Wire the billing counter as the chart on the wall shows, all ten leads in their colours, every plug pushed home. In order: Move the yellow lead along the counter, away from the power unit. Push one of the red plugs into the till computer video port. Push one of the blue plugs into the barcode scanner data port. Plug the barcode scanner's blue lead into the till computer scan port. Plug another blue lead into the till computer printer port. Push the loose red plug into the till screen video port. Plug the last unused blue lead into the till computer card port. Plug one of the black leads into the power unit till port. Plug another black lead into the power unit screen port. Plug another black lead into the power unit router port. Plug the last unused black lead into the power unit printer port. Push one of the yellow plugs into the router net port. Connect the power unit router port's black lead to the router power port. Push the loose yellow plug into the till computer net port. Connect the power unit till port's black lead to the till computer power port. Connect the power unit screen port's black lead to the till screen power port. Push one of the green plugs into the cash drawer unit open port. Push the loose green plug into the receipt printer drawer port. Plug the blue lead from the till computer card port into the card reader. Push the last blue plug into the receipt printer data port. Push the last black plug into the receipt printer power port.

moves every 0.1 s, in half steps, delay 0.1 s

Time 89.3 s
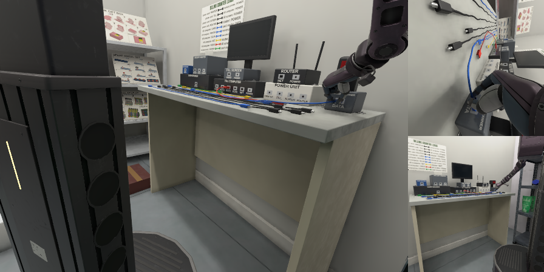C518 R603514399551578538439501580000t516532603i515547606m505536555r492534550l482534545e555435338

Rt498507498i501489496m500501499r499501498l500501499
R511494508502498499500t497505499i500491497r499501500
R506494504502494499500t497498500i499499499m500500503r500500502l500500501
R496488497504492498500t496490501i498507500m500500505r500499505l501499505
R484476490t496488501i498511500m500500505l500499503
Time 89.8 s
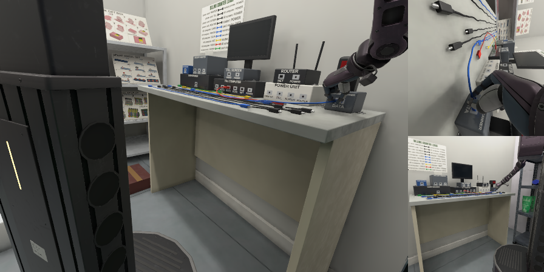C518 R603514399549578539438500578000t516532604i515548606m505537554r491534549l482534544e555435338

R469464486501506502500t497487501i498512500m500500503
R456460485502518508500t499493500i499507499m500500502r500500502l500500501
R449462491502524514500t500498500m500500502
R444474498504526522500i500499500r500500502
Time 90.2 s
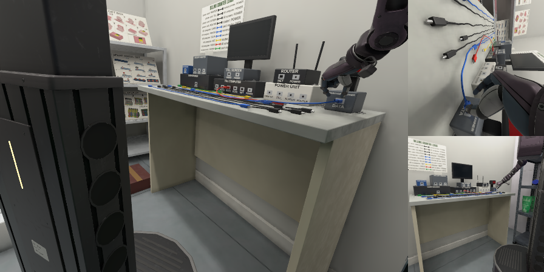C518 R598508397550578538441498580016t513520605i513559605m505537560r492533553l482533547e556426332

R444482502504526527500l500500501
R444486504506528526500m500500501l500500501
R451488503504524522500l500500501
R461490501504518518500
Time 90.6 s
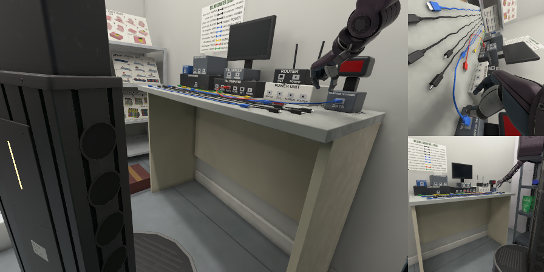C518 R588504396543584532457488589015t513520605i513559605m505537561r492533555l482533549e557416329

R476492500501510513500
R487496500501506506500
R494498501
hold
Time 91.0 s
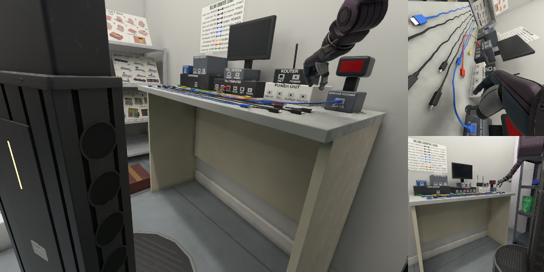C518 R582504396538588529467484593015t513520605i513558605m505537562r492533555l482533549e558412331

hold
B501502502
B506510508
B512520516
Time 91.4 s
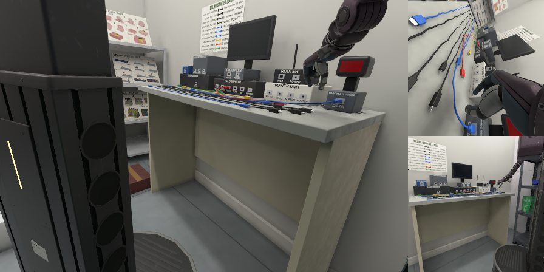C518 R582504397538588530466483593015t513520605i513558605m505537562r492533555l482533549e558412333

B517531524
B521541532
B525548538
B528553542
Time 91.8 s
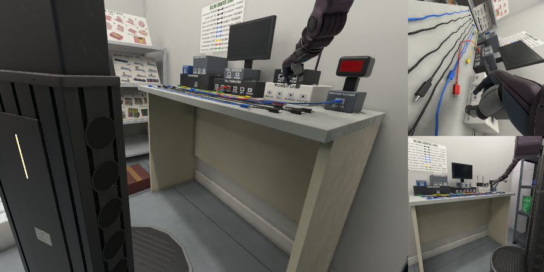C518 R570504417536588532460483590015t513520605i513558605m505537562r492533555l482533549e551412350

B529556544
B530557545
B530557544
B528553542
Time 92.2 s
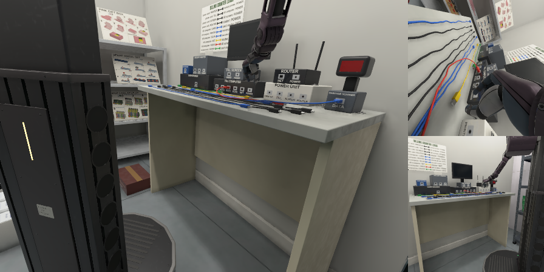C518 R544504454531588536449483584015t513520605i513558605m505537562r492533555l482533549e534412385

B525548538
B521540532
B517531525
B512521517
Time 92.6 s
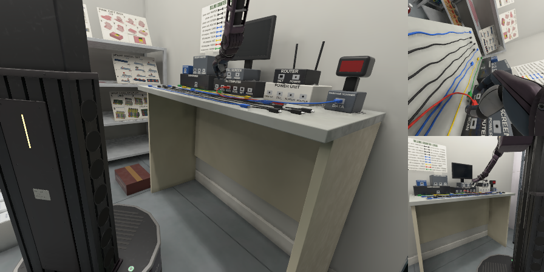C518 R517503483527588539440484578015t513520605i513558605m505537562r492533555l482533549e515412413

B506511508
hold
hold
hold
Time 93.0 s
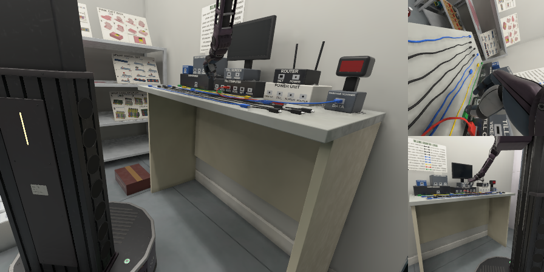C518 R509504491526588540437484576015t513520605i513558605m505537562r492533555l482533549e509412421

hold
hold
hold
hold
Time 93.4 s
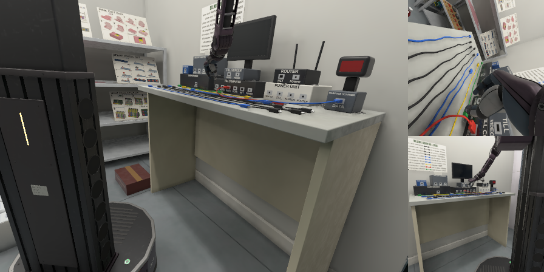C518 R509504490526588541437483576015t513520605i513558605m505537562r492533555l482533549e509412421

hold
hold
hold
hold
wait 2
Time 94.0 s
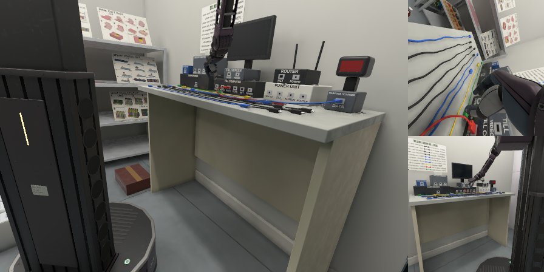C518 R509504490526588541437483576015t513520605i513558605m505537562r492533555l482533549e509412421

R495498504500504504500
R492498511500512509500
R487500519500520515500
R484500527499526522500
R482500533500532524500
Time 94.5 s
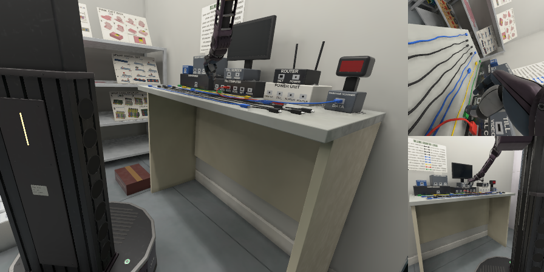C518 R508504492524589539444480580015t513520605i513558605m505537562r492533555l482533549e509414419

R482500533501532526500
R479502532501532526500
R479500534501532526500
R479500532499532527500
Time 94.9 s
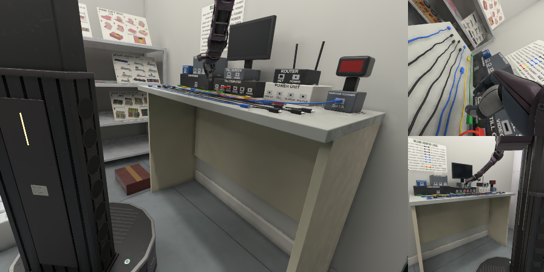C518 R504504499514593534469471591015t513520605i513558605m505537562r492533555l482533549e504432410

R484498527501534526500
R484500532500534524500
R483502534500534524500
R483502534501534526500
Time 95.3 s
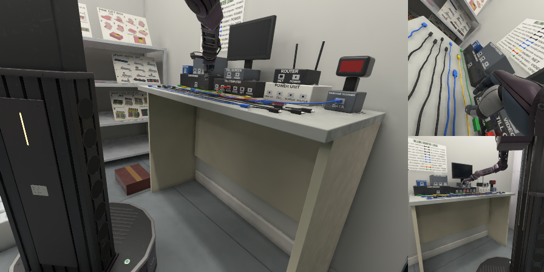C518 R501504504506595532492468595015t513520605i513558605m505537562r492533555l482533549e493450406

R482502533501532526500
R482502533501532526500
R482502533499532527500
R482502533499534527500
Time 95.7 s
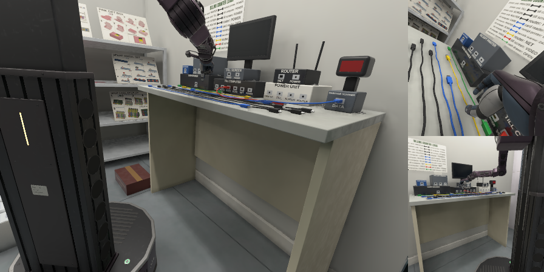C518 R497505512495595532522470593015t513520605i513558605m505537562r492533555l482533549e480466412

R484502532500532524500
R483506530500532524500
R484510527500532524500
R483516526501534526500
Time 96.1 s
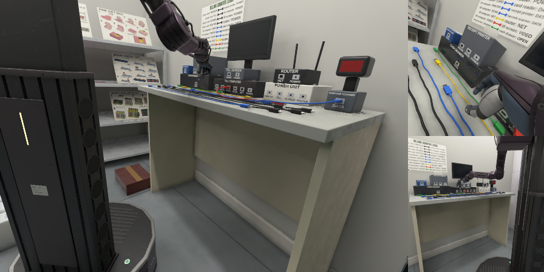C518 R494506518485593534547476585015t513520605i513558605m505537562r492533555l482533549e470473419

R484522523501534526500
R483524521499532527500
R483526521498532525500
R483524521500532524500
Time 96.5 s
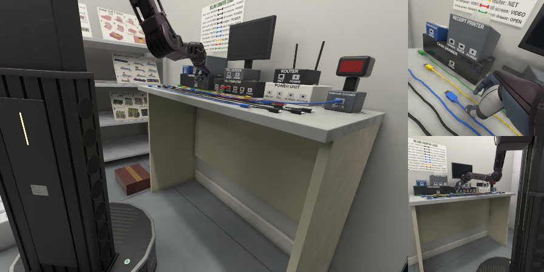C518 R491510522476589538568487572015t513520605i513558605m505537562r492533555l482533549e459478427

R484524518500532524500
R487518515500524518500
R491512509499516512500e485502516
R495506504501508506500e498500505
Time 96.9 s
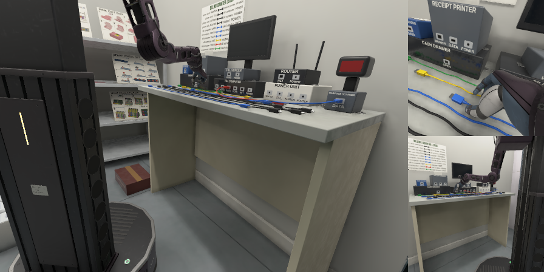C518 R488514526471586543581498558015t513520605i513558605m505537562r492533555l482533549e452480433

R496502502501504502500
R498500501500502500500
hold
hold
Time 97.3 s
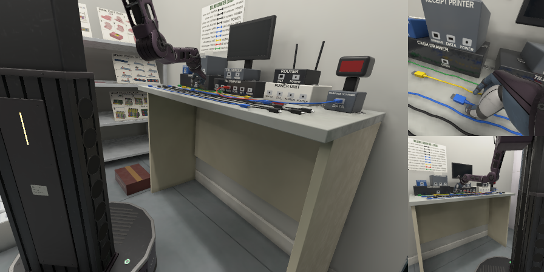C518 R488515526471585544583500556015t513520605i513558605m505537562r492533555l482533549e452480433

hold
hold
R493504508
R488508517500498500500
R484518527500496500500
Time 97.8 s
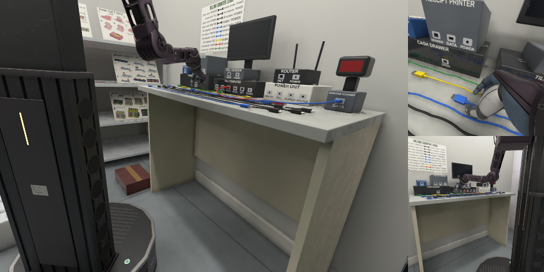C518 R487516528470585544583500556015t513520605i513558605m505537562r492533555l482533549e451480434

R483524530
R486524522
R492516511
R496508502
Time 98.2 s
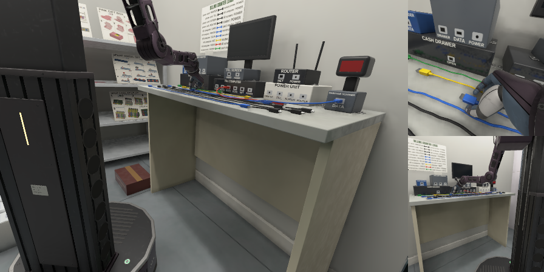C518 R485520532470585543582500557015t513520605i513558605m505537562r492533555l482533549e450479438

hold
hold
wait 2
Rt499505500i500495500
hold
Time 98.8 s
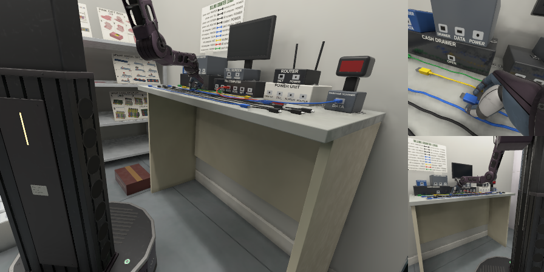C518 R485521532470585543582500557014t513521605i513558605m505537562r492533555l482533549e450479438

Ri500495500
Rt499505500i500494500
Rt499505500i500494500
Rt499505500i500494500
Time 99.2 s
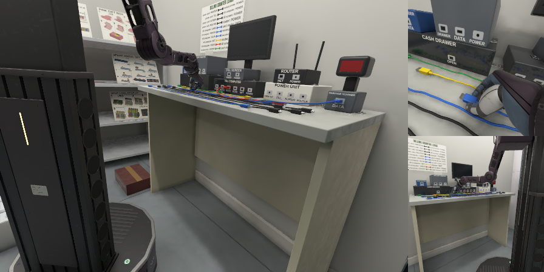C518 R485520532470585543582500557007t513525605i513552606m505537562r492533555l482533549e450479438

Rt500504498i501495498
Rt500511496i502489496m500499499r500501498l500500499
Rt501518494i503483493m500500497r500500497l500500498
Rt501519493i503483493
R498496501i503483493m500500497r500500498l501500498
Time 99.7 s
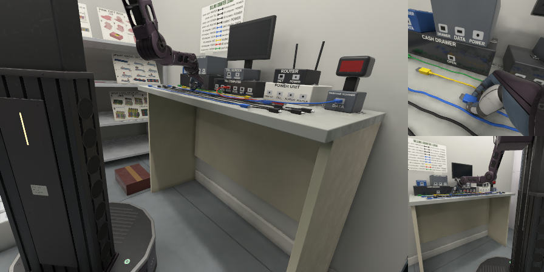C518 R485521532470585543582500557005t514526604i513550605m505537561r492534554l482533549e450479438

R500488500i503482493m500500497r500500498l501501498
R503474496500504500500t500512496i502487495r500500498e506500493
R507462488500512500500t500508498i501492497m500500497r500500498l500500498e507502486
R513456481500522500500r500500498l500500498e506502480
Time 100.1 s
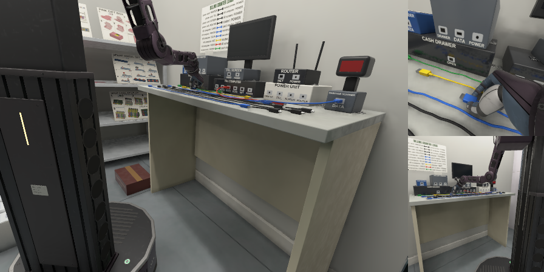C518 R485518532471585544583500556005t513526604i513550605m505537557r492534551l482534546e451480437

R521456470500532500500m500500498r500500498e504502476
R526460466500540500500i501492498m500500498r500501498e502502477
R529464462500542500500t501510497i501491497l500501499e496504482
R531472461502542499500t501512497i502489497e497504484
